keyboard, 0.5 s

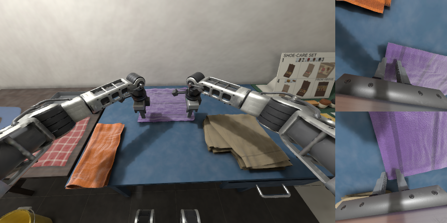R 118 450 436, 0 100 7, -3 -7 100, 25. L -132 450 428, 0 100 6, -3 -6 100, 25. Base. Head 0 45. Camera 1287, 0 71 71, 100 0 0

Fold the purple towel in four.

R> a1 f37 w20 k2 L> a1 f38 w20 k2
